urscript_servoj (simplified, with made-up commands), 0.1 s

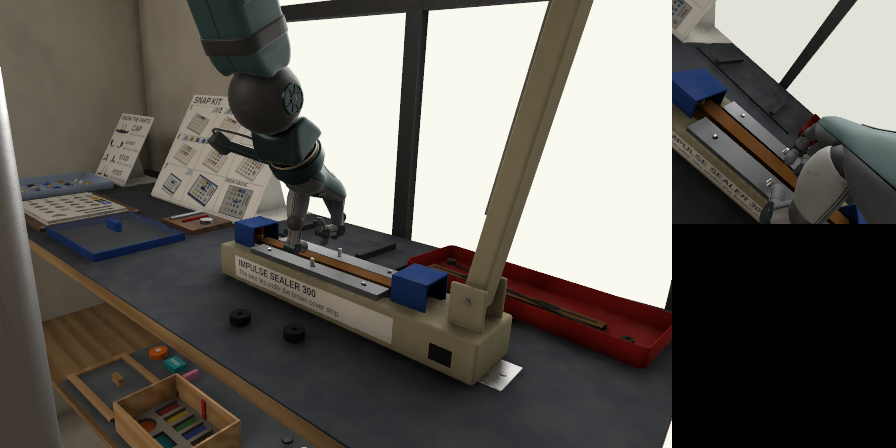R joints 81 36 118 -11 7, 159 -528 88, 8 0 -100, 5 -100 0, 17, tips 17 25 107, 17 69 108, 6 43 74. Torso joints 700. Base. Camera -275 -83 310, 64 -72 -28, -74 -67 3
servoj([1.4219, 0.6305, 2.0538, -0.1942, 0.1268])
rq_move(211)
set_thumb([0.017, 0.025, 0.107])
set_index([0.017, 0.069, 0.108])
set_middle([0.006, 0.043, 0.074])
set_torso([0.700])
set_base([0.000, 0.000, 0.0000])

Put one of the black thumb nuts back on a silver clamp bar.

servoj([1.4214, 0.6133, 2.0562, -0.1771, 0.1269])
set_base([0.000, 0.000, 0.0002])
